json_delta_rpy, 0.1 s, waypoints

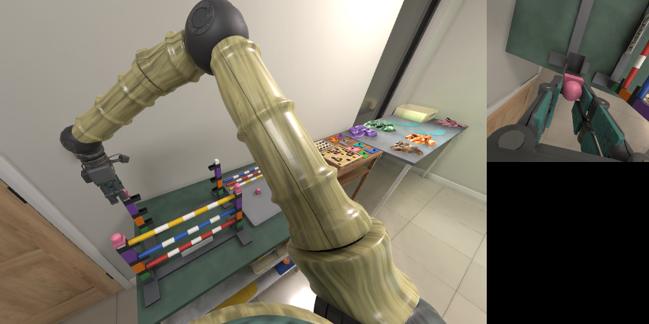R 731 144 297, 1 0 -100, -99 -10 -1, 26. Base. Camera 126 -45 744, 71 -42 -57, -51 -86 0

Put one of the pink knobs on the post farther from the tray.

{"arm": {"position": {"x": 0.0, "y": 0.3, "z": -0.4}, "rotation": {"roll": 0.0, "pitch": 0.5, "yaw": 0.0}, "grip": 0.35}, "base": {"forward": 0.1, "left": 0.0, "turn_left": 0.0}}
